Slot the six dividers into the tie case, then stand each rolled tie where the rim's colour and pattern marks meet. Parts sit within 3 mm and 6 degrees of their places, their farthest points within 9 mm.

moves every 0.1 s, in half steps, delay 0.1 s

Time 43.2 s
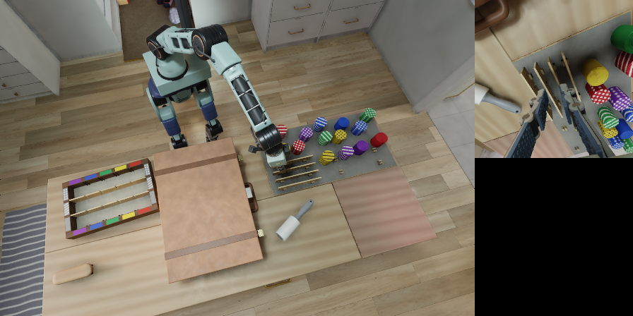C568 R548740343529596505486499599024e480647409

R542546511499486496500
R517528504
R506512501
hold
hold
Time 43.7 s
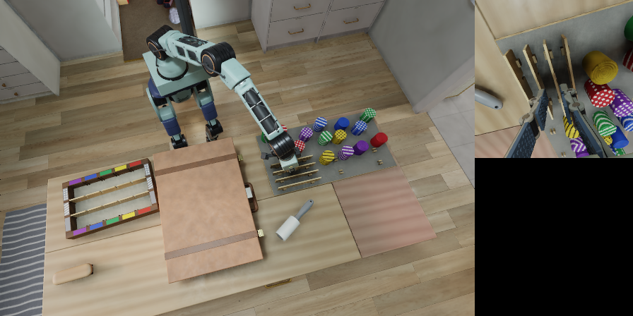C568 R558750345530595508475500597024e484658406

hold
hold
hold
R498500499500498500500
hold
hold
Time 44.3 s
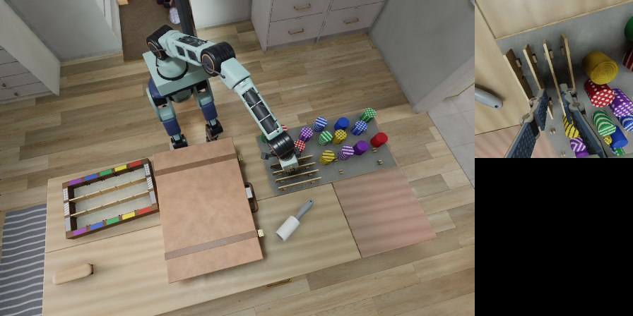C568 R558749345530595508474500597024e484658406

hold
R510508506500502500500e514510507
R519514510e516516507
R521518512e515518505
R516518509500502502500e511518504
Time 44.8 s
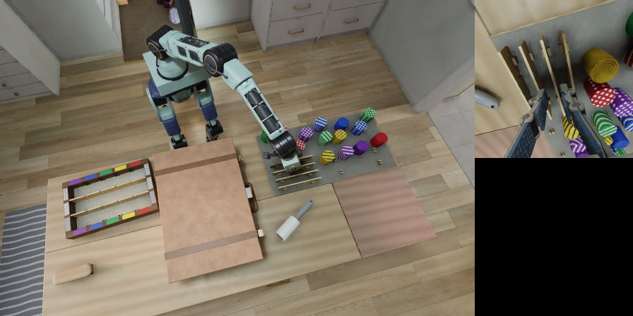C568 R560751347530595508475500597024e486660407

R514518509
R512520506
R505528503
R502538500
R500538500
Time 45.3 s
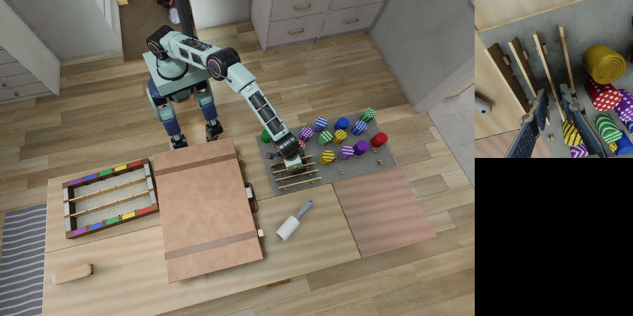C568 R563758348529595508476499597024e488664407

R500532500
R500522500
R500514500
hold
hold
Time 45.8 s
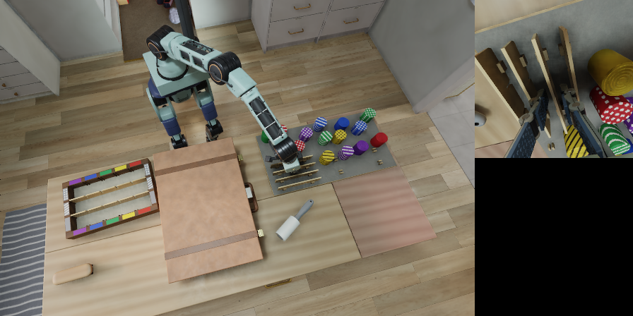C568 R563765348529595508476499597024e489668406

hold
R500500500500500500476
hold
hold
hold
R500500500
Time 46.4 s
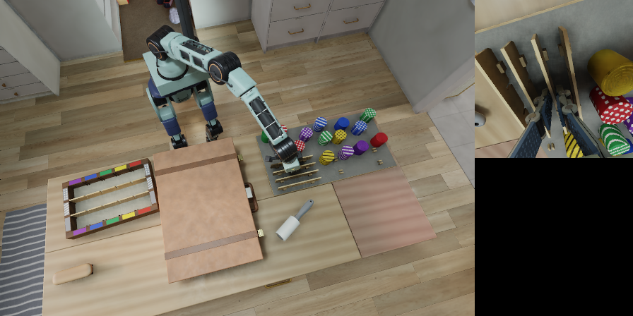C568 R563765348530595508476499597005e489668406

hold
R500488500
R500470500
R500444500
R500420500
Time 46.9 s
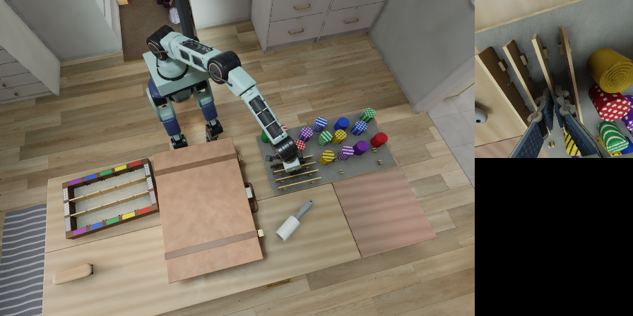C568 R563762348530595508476499597004e488667406

R487410499500502500500
R466412494500506500500
R444418490500510500500
R431422487500512500500e464424523
R421424487500512502500e460428524
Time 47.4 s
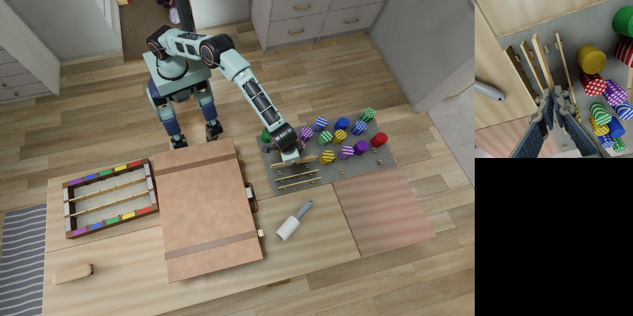C568 R557739347530595506480500598004e483650410

R417430488500512502500e457434520
R412436483500512502500e455438519
R410442484502514501500e455446517
R408450482502514501500e453452517
R403460481500514502500
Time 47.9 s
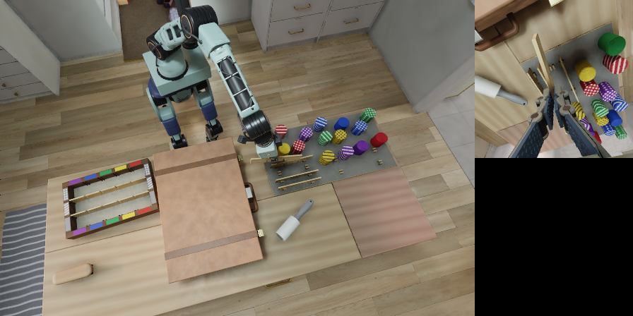C568 R533720343531595502493500600004e470631416

R399470480500516502500
R397480483500518500500
R395488481500520500500
R395496479500520502500
R395502479500520502500
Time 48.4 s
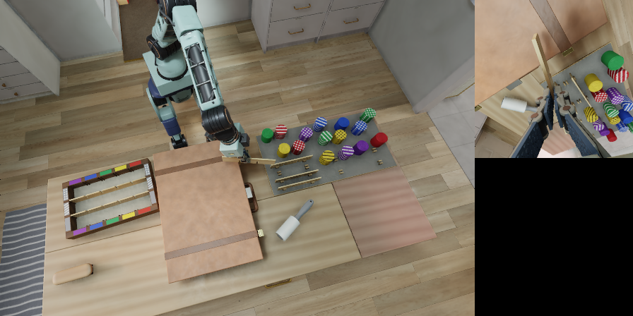C568 R505713339531595497509500600004e457620421

R395506479500520502500e471486507
R395506481500522500500e474490504
R395506481500524500500
R393504480500524502500
R395502479500524502500
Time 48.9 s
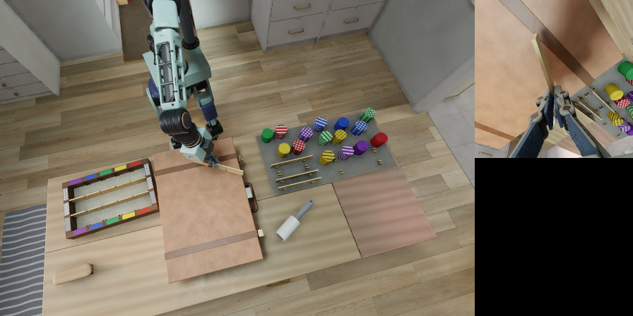C568 R476714334530595491530500596004e447616422

R395504479500526502500
R395502479500526500500
R393500480500526500500
R393500480500524502500
R395502481500524502500e484504483
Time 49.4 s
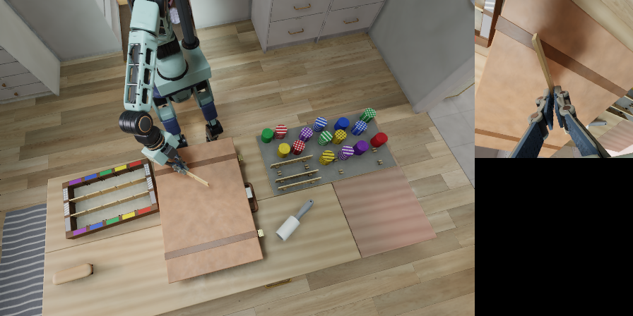C568 R446715329527595484552500586004e439615420

R395502479498524500500e485506481
R395504479498524500500
R393506480500524502500
R395510481500524502500
R397518481500522500500
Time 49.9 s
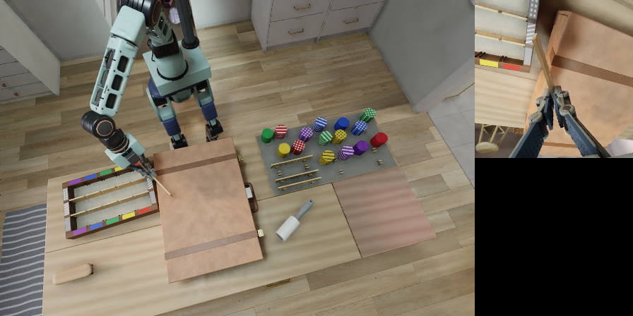C568 R416716324522595479570500572004e433617414

R397526481498522500500
R397532481499520502500
R399536482499518502500e469534456
R403538481500518500500
R403540481500518500500
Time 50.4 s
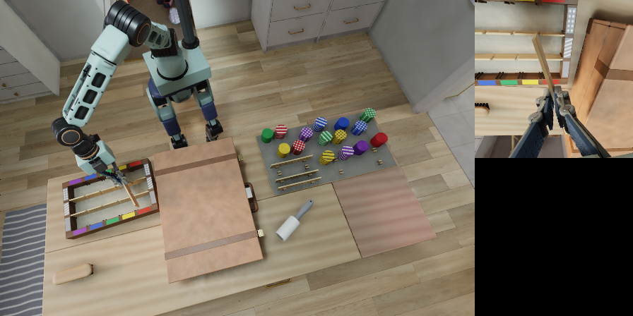C568 R388723319517595475582500557004e424625403

R402542484499516502500
R404542483499514502500
R404542483498514500500
R401544482498514500500e445556466
R401546482498514500500
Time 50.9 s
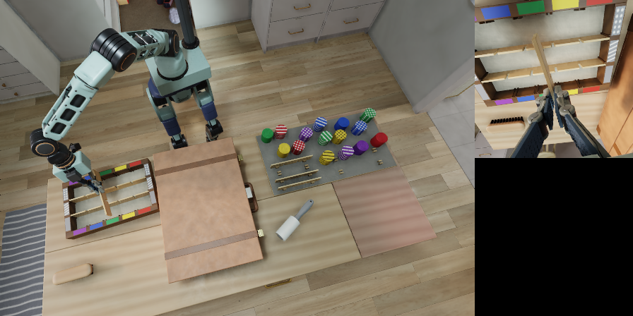C568 R361735314513595473590500544004e409638392

R408546482499512502500
R410548484499512502500
R427546486498510500500
R457540491498506500500
R481528496
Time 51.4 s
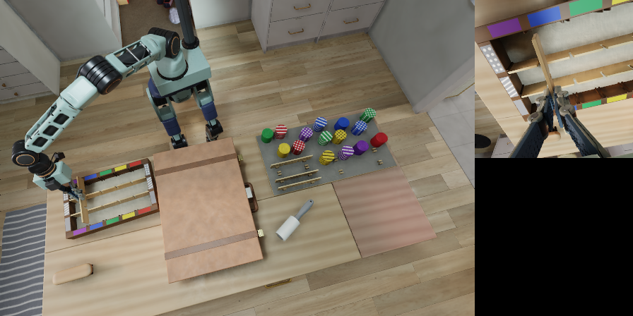C568 R336748310511595472594500534004e392656386

hold
hold
R500498500
hold
R500502500500502500500
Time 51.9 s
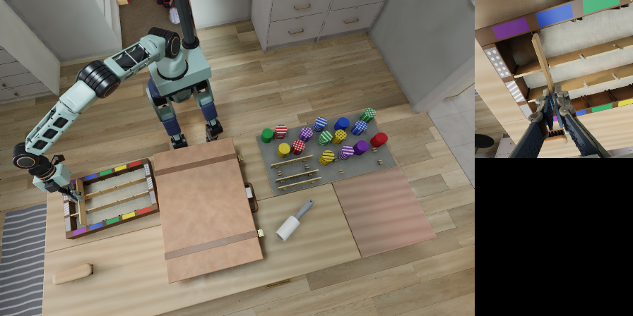C568 R334751310510595471595501533004e390658385

R498506500
R498512499
R500516498
R500520500
R500526502
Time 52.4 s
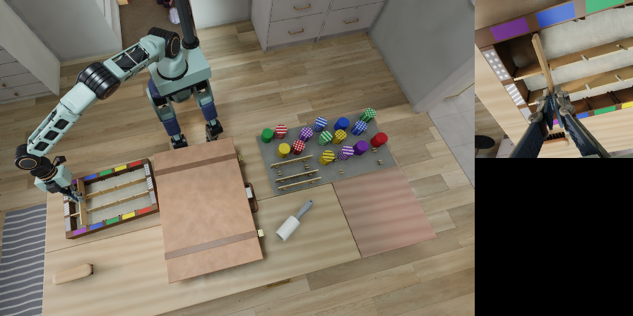C568 R333754310509595471595500532004e390660385

R500534500
R498542500
R500546500e498526490
R498542500
R498532500
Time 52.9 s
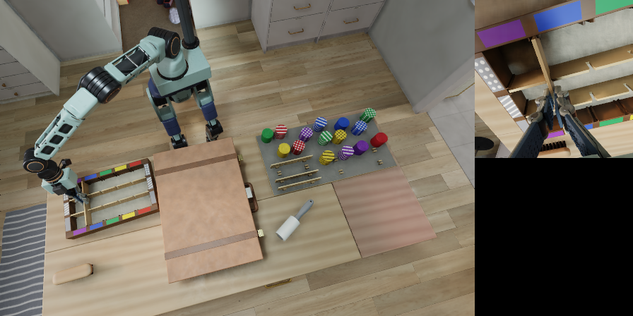C568 R333763310510595470595500532004e389664384

R500516500
hold
hold
R500502498
hold
hold
